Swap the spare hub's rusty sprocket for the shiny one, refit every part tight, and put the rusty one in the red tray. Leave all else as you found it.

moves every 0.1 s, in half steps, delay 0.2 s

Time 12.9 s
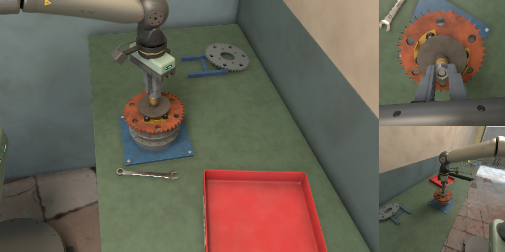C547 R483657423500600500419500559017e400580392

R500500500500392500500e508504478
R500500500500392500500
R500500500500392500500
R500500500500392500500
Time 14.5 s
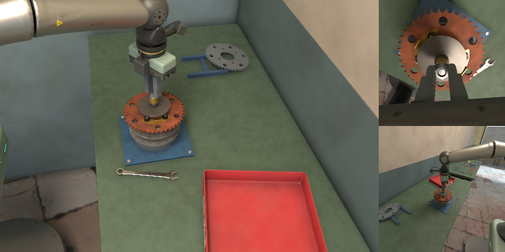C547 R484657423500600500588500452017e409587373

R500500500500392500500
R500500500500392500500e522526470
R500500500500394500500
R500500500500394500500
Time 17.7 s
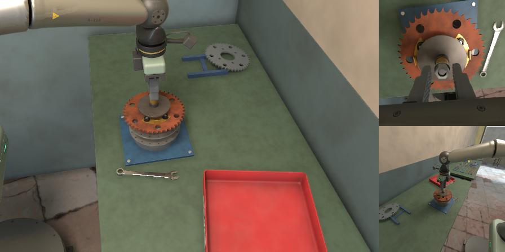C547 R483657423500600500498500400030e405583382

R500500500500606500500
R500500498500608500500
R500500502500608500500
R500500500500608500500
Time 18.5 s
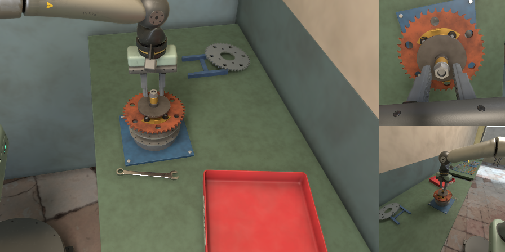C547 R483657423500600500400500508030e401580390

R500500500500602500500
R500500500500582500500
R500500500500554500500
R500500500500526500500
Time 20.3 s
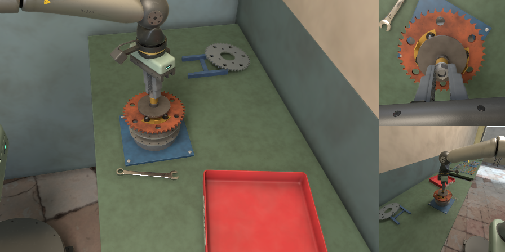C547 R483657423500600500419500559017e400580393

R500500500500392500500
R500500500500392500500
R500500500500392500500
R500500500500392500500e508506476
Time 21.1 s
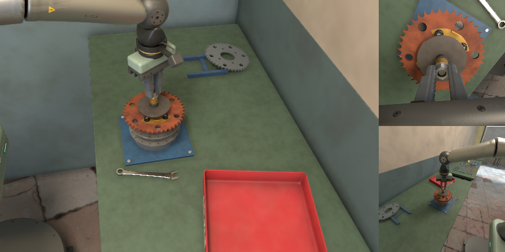C547 R484657423500600500446500416017e403582384

R498500500500392500500
R498500500500392500500
R498500500500392500500e512510474
R498500500500392500500
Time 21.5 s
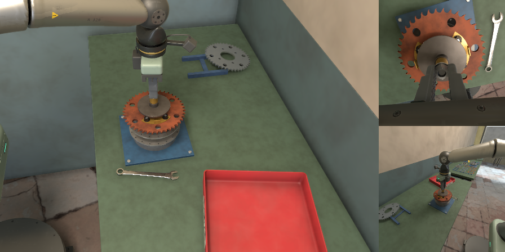C547 R484657423500600500525500403017e405583380

R498500500500394500500
R498500500500394500500e516516472
R498500500500392500500
R498500500500392500500
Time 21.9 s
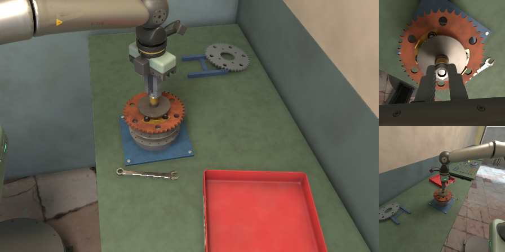C547 R484657423500600500587500451017e409586374

R498500500500392500500e518522470
R500500500500392500500
R500500500500392500500
R500500500500392500500e522526472
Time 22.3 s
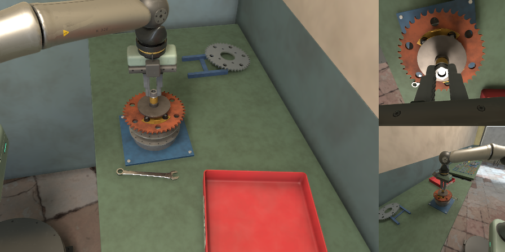C547 R484657423500600500595500531017e412591367

R500500500500398500500
R500500500500420500500
R500500500500446500500
R500500500500474500500
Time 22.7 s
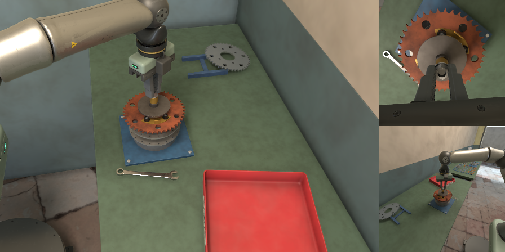C547 R483657423500600500550500586017e416596362

R500500500500492500500
hold
hold
R500500500500500500513
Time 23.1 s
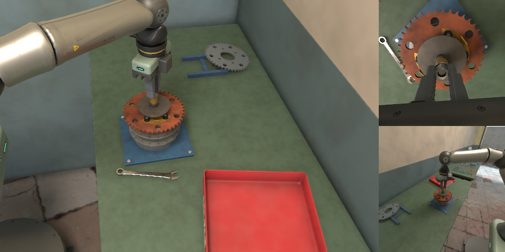C547 R483657423500600500539500592017e417597362

hold
hold
hold
R500500500500510500500
R500500500500528500500e496496504
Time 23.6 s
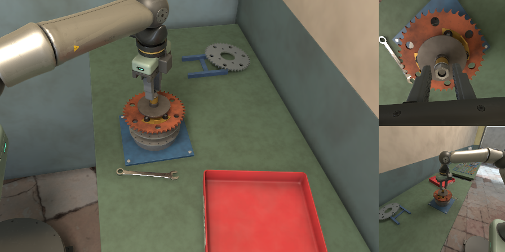C547 R483657423500600500539500592030e417597362

R500500500500554500500
R500500500500584500500
R500498500500602500500e480474524
R500500500500606500500
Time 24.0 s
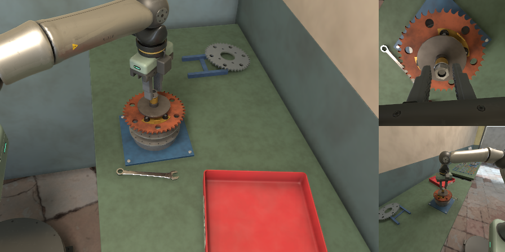C547 R484657423500600500565500576030e415594364

R500500500500606500500
R498500500500608500500e482478526
R500500500500608500500
R502500498500608500500
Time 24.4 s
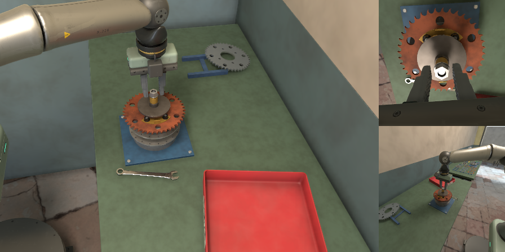C547 R483657423500600500600500506030e410589370

R500498502500608500500
R500500500500608500500e486486524
R500500500500608500500
R500500498500606500500
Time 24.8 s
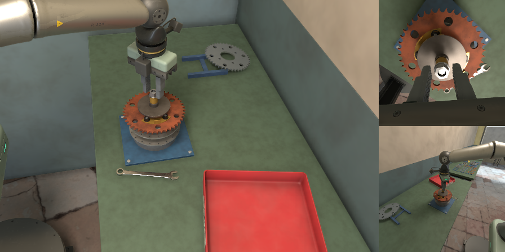C547 R483657423500600500572500430030e407585376

R500500500500606500500
R500500500500608500500
R500500500500608500500e492494518
R500500500500608500500
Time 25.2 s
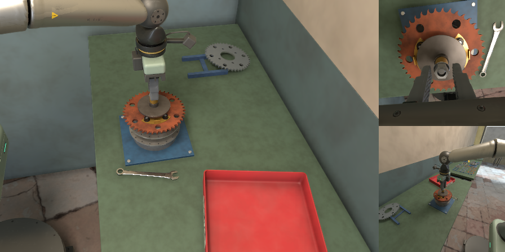C547 R483657423500600500499500400030e404582382

R500500498500608500500
R500498502500606500500
R500500500500606500500
R500502500500608500500
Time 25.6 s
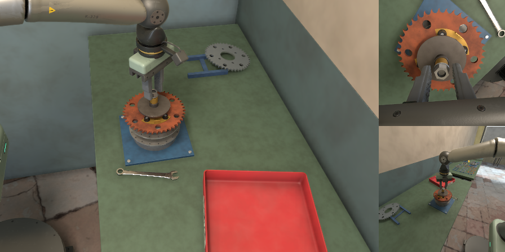C547 R483657423500600500426500433030e402581387

R498500500500608500500e494496512
R500500500500608500500
R500500500500608500500
R500500502500606500500
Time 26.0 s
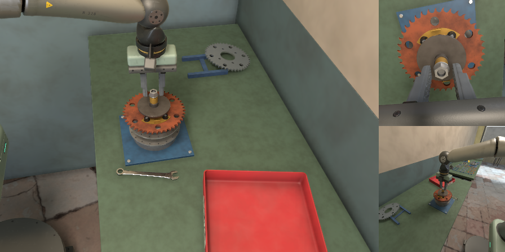C547 R483657423500600500400500508030e401580390

R500500500500592500500
R502500500500566500500
R500500500500540498500
hold
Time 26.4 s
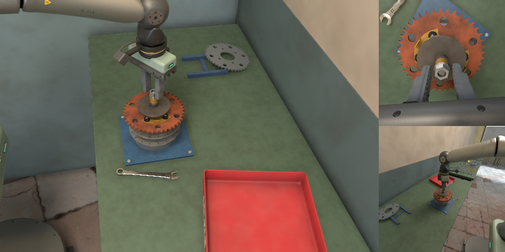C547 R483657423500600500431500572030e400580394

hold
hold
R500500500500500502470
hold
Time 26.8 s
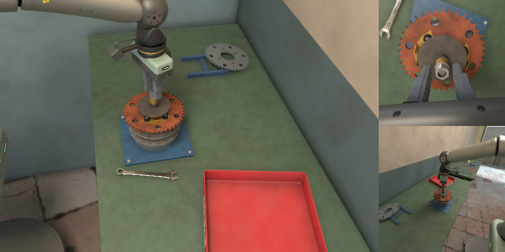C547 R483657423501600500440500580030e399579394

R500500500500500500500
hold
R500500500500490500500
R500500500500474500500
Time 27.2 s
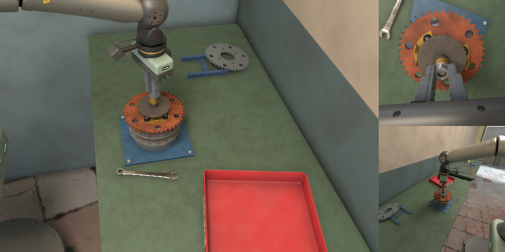C547 R483657423500600500440500580017e400580394

R500500500500448500500e504502486
R500500500500418500500
R500500500500400500500
R500500500500396500500
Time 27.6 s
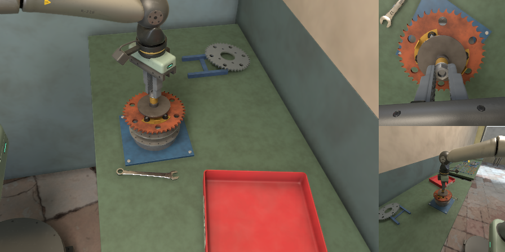C547 R483657423500600500414500551017e400580392

R500500502500396500500
R500500502500394500500e508504478
R500500502500394500500
R500500500500396500500
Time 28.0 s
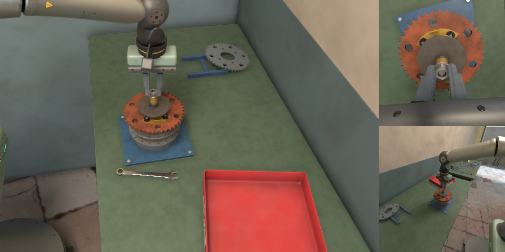C547 R484657423500600500403500474017e402581388

R498500500500396500500
R498500500500394500500
R498500500500394500500e510508476
R498500500500394500500
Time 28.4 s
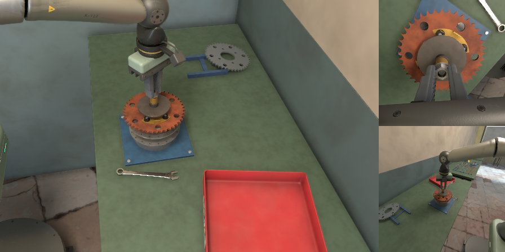C547 R484657423500600500451500413017e403582385

R498500500500394500500
R498500500500396500500
R498500500500396500500e514512472
R498500500500394500500
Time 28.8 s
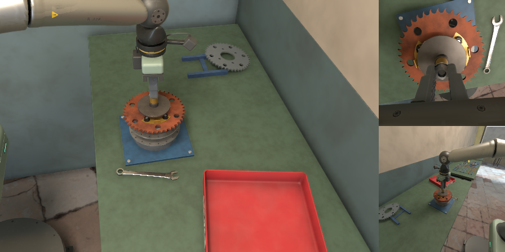C547 R484657423500600500528500404017e405583380

R498500500500394500500
R498500500500396500500
R498500498500396500500
R498500498500394500500e520520470
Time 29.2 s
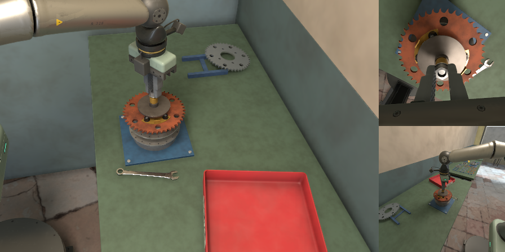C547 R484657423500600500588500453017e408586374

R498500498500394500500
R500500498500396500500
R500500498500396500500e522526472
R500500498500394500500
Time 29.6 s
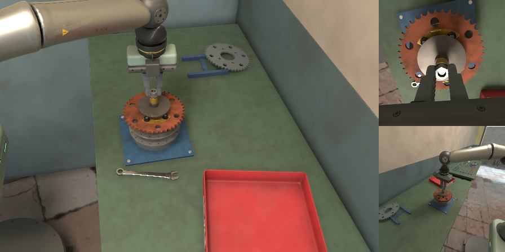C547 R483657423500600500595500531017e412591368

R500500498500394500500
R500500500500394500500e524530474
R500500500500410500500
R500500500500436500500
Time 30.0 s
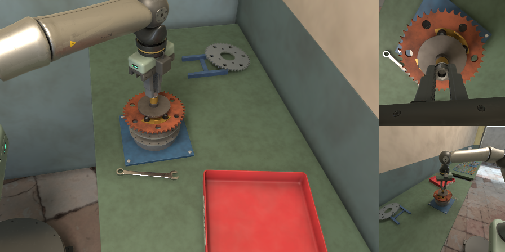C547 R483656423500600500544500590017e417597362

R500498500500462500500
R500496500500484500500
R500494500
hold
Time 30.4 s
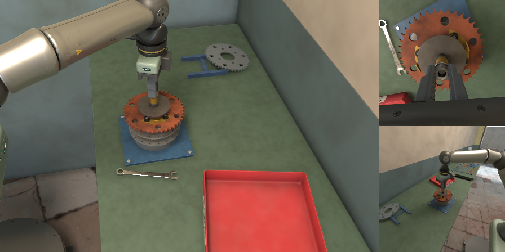C547 R483656423500600500512500599017e419599360

hold
hold
R500488502
R500478504500506500500
R502480514500520500500
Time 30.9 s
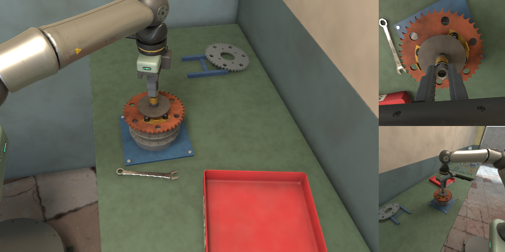C547 R483655423500600500513500599017e418599360

R506488528500540500500
R509496550500564500500e510494548
R513500564500584500500e515496562
R515508572500596500500e517498570
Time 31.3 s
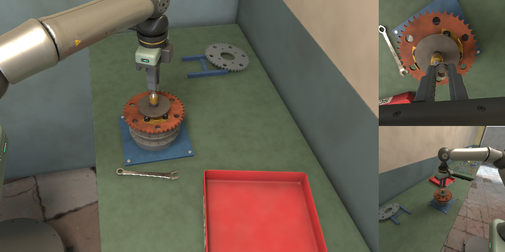C547 R484652428500600500535500594017e419597367

R515518574500604500500e517502572
R515542576500606500500e521510570
R515564578500606498500e525518566
R515580576500604498500
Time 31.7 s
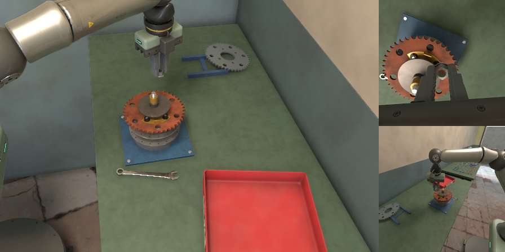C547 R487655443500600500589500546017e423598383

R513586572500602500500
R511588564500588500500
R511588550500570500500
R506586530502544500500
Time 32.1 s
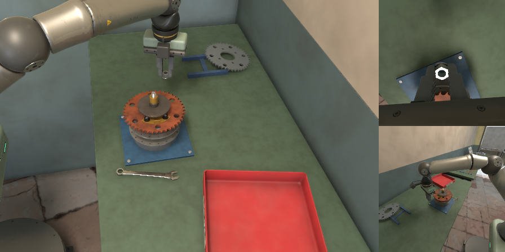C547 R490672460500600500596500471017e428604397

R502582516502522498500e520530510
R500566506500510498500
R500550502
R500530500
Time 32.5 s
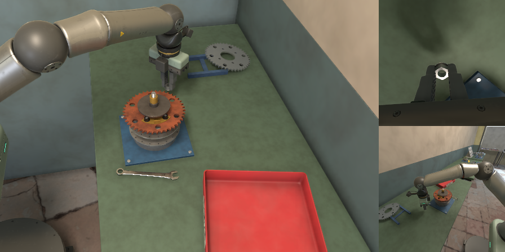C547 R491691466500600500583500445017e433611401

R500514498
R500504498
hold
hold
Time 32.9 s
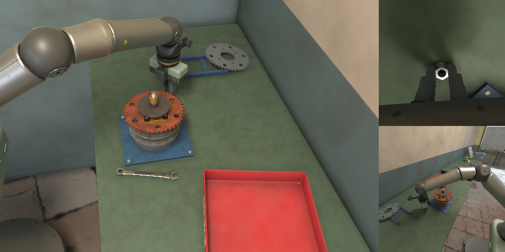C547 R491696466500600500583500444017e433612401

R502506498500500500513
hold
hold
R500498500
R500490500
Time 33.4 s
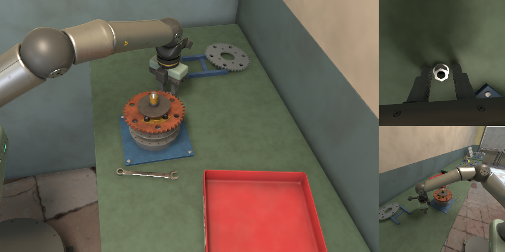C547 R492697466500600500583500444030e433612401

R500480500
R500462500
R500440500
R498422496
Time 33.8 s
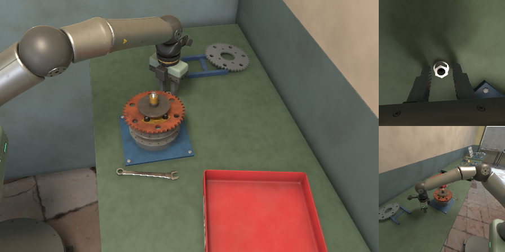C547 R492692466501600500583500444030e432610401

R496414490
R496414472500500502505e480470476
R489414448
R487414424
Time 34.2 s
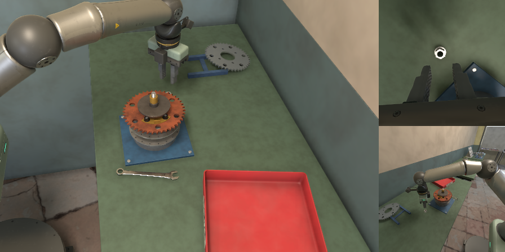C547 R491674463500600500583500444035e428604399

R481416406
R481428396
R479446392
R481468404e451464442
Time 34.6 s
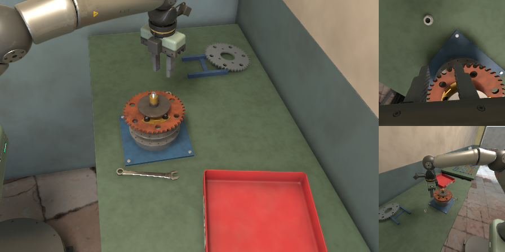C547 R487657443500600500583500444035e417592386

R485488418e462476452
R489504440e472486466
R492518464
R498530484
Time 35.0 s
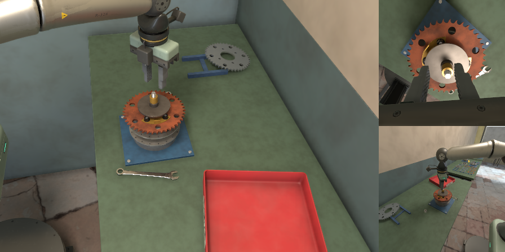C547 R484653425500600500583500444035e408586376

R500540494
R500538498
R500526500
R500514500
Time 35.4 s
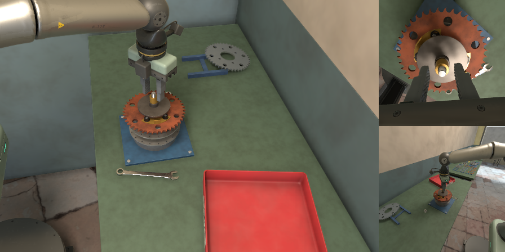C547 R483660423500600500583500444035e409586374

hold
R500500500500500498465
hold
hold
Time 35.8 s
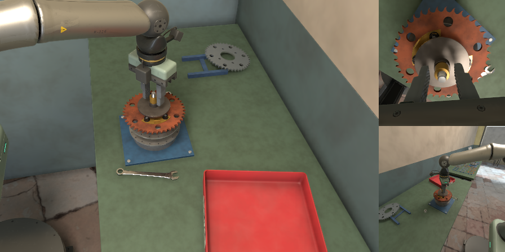C547 R483662423500600500583500444023e409587374

hold
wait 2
R500488500
R500476500
R500460500
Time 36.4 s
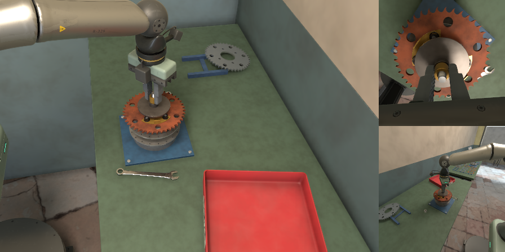C547 R483661423500600500583500444019e408586375

R500452502
R498460514
R498478528
R497494552
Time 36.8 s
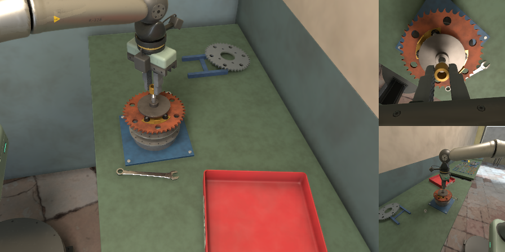C547 R483652424501600500583500444019e407585376

R495504572
R493520590e532520536
R491536598
R491558602
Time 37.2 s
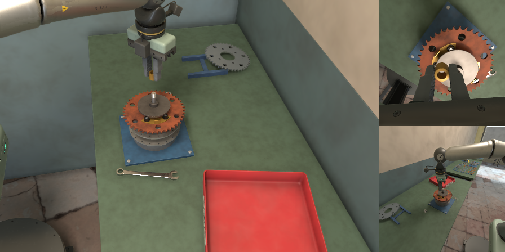C547 R482653439500600500583500444019e411587383

R491574604
R491582604
R491582600
R493580586
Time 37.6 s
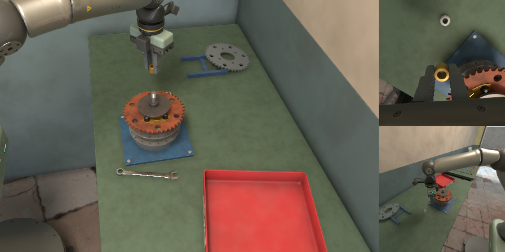C547 R480668462500600500583500444019e420595395

R495580568e534548544
R496578546
R498574524
R498558510
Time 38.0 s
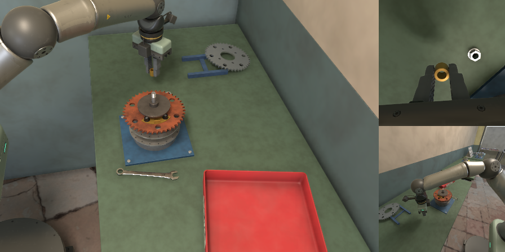C547 R479686477500600500583500444019e428605406

R500542502
R500522500
R500512500
hold
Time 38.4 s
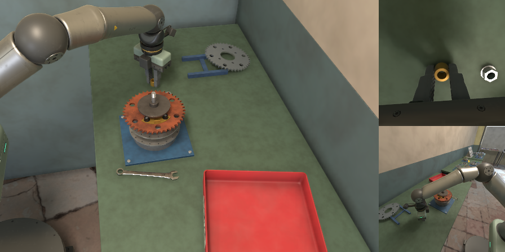C547 R479696478500600500583500444019e430609407

hold
R500504498500498502516
hold
R500504500500500500500
hold
